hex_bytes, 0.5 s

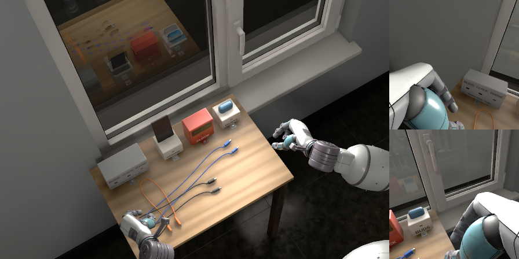R 177 1797 892, -61 78 12, 19 0 98, 8, tips 21 38 153, 23 78 155, 8 54 93. L -289 1792 618, 17 79 59, 96 1 -29, 8, tips 22 -38 153, 24 -78 155, 8 -55 93. Base. Camera 1946, -6 88 46, 100 7 0

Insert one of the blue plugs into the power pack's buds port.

92B83E8469058016ABECD8008008008008008008008008008AA8988A89288A08E9ED0800800800800800800800800800800800800
